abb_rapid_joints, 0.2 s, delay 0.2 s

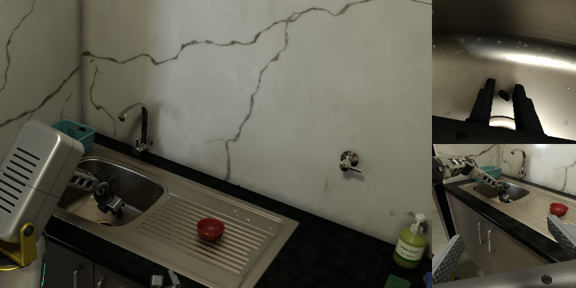R joints 42 29 -8 121 -68 83 -40, 348 -67 1080, -8 97 -22, 96 14 26, 110. L joints 13 85 -54 57 -74 24 10, 321 746 685, 36 33 -87, 67 -74 0, 25. Torso joints 314. Camera 223 -1062 2021, 21 85 -48, 98 -19 10
T_ROB_R: MoveAbsJ [41.7,29.3,-8.3,120.8,-68.4,82.7,-39.6], vmax, fine, tool0;
T_ROB_R: g_MoveTo 110.0;
T_ROB_L: MoveAbsJ [12.6,85.4,-54.1,56.9,-74.5,24.1,9.5], vmax, fine, tool0;
T_ROB_L: g_MoveTo 24.6;
Set_torso [314.4];

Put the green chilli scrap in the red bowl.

T_ROB_L: MoveAbsJ [17.9,84.4,-54.2,57.8,-91.5,32.5,37.3], vmax, fine, tool0;
